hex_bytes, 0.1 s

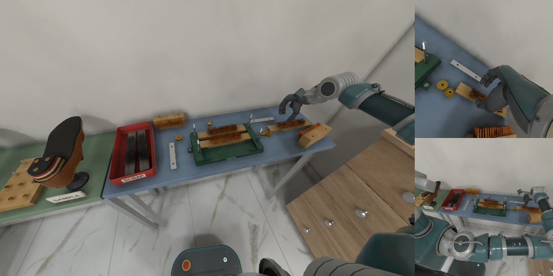R 357 404 496, -1 100 0, -18 0 98, 37, tips 15 21 124, 23 73 126, 7 73 125, -10 41 66, -21 39 60. Base. Camera 1299, 0 75 66, 100 0 0

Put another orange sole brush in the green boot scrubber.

74481D86C8117FD8099D4800800800800800800800800800800800800800800800800800800
